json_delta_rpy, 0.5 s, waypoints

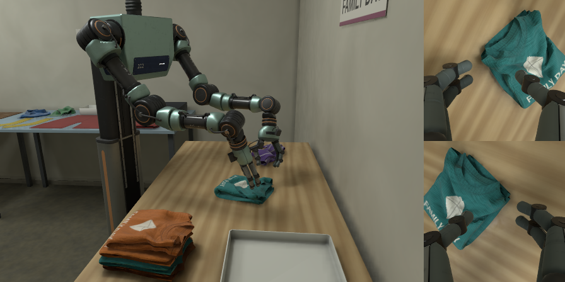R 605 -92 105, 10 38 -92, 71 -67 -20, 61, tips 0 -39 145, 12 39 146, -12 39 147. L 604 91 104, 11 -38 -92, -70 -68 20, 61, tips 0 39 146, 12 -39 147, -12 -39 147. Base. Camera 1032 -1108 565, -47 83 -28, 87 49 -3

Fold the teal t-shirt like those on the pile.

{"right": {"position": {"x": -12.0, "y": 11.4, "z": -12.6}, "rotation": {"roll": -3.2, "pitch": 7.1, "yaw": -20.5}, "grip": 0.43, "thumb": {"thumb_x": 0.0, "thumb_y": 3.5, "thumb_z": -0.1}, "index": {"index_x": 0.0, "index_y": -5.5, "index_z": -0.1}, "middle": {"middle_x": 0.0, "middle_y": -4.5, "middle_z": -0.1}}, "left": {"position": {"x": -13.3, "y": -11.7, "z": -13.3}, "rotation": {"roll": 2.5, "pitch": 7.2, "yaw": 20.5}, "grip": 0.43, "thumb": {"thumb_x": 0.0, "thumb_y": -3.5, "thumb_z": -0.5}, "index": {"index_x": 0.0, "index_y": 4.5, "index_z": -0.4}, "middle": {"middle_x": 0.0, "middle_y": 4.5, "middle_z": -0.4}}, "base": {"forward": -0.3, "left": 0.0, "turn_left": 0.0}}
